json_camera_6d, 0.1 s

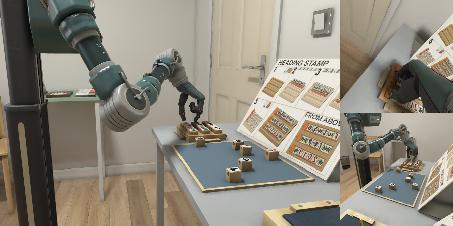R 74 18 979, -11 98 19, 97 6 23, 17, tips 15 24 125, 15 69 125, 7 43 74, -10 40 66, -21 39 60. Base. Camera 263, 0 -98 -20
{"arm": {"position": [0.074, 0.018, 0.979], "rotation": [-0.208, -0.210, 0.955, 0.972, 0.063, 0.225], "gripper": 0.017, "thumb": [0.015, 0.024, 0.125], "index": [0.015, 0.069, 0.125], "middle": [0.007, 0.043, 0.074], "ring": [-0.010, 0.040, 0.066], "little": [-0.021, 0.039, 0.060]}, "base": [0.000, 0.000, 0.000]}

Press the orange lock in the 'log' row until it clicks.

{"arm": {"position": [0.087, 0.010, 0.980], "rotation": [-0.207, -0.209, 0.956, 0.971, 0.071, 0.226], "gripper": 0.017, "thumb": [0.015, 0.024, 0.125], "index": [0.015, 0.070, 0.126], "middle": [0.006, 0.043, 0.074], "ring": [-0.010, 0.040, 0.066], "little": [-0.021, 0.040, 0.060]}, "base": [0.000, 0.000, 0.000]}
